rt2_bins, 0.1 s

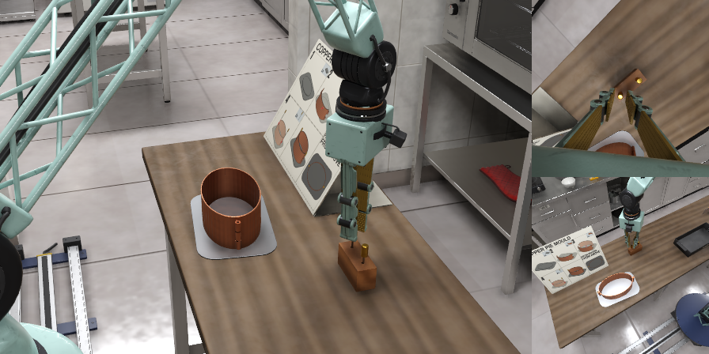R 332 -709 104, 0 0 -100, -57 82 0, 29. Base. Camera -766 -81 908, 81 -33 -49, -38 -93 0

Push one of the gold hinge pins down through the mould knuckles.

0 128 128 128 128 128 128 255 128 128 128
